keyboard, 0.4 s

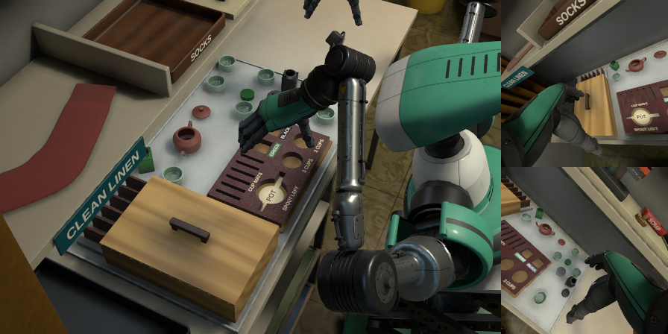R 192 753 1109, 0 100 0, -96 0 28, 96, tips 15 -12 123, 21 106 124, 4 106 125, -13 107 122, -28 104 102. L 52 752 716, 0 100 0, 100 0 -9, 96, tips 15 12 123, 21 -106 124, 4 -106 125, -13 -107 122, -28 -104 102. Base. Camera 1866, 0 76 65, 100 0 0

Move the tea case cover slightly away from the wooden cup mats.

L> d18 r1 s1 q3 B 11 22 -2.3
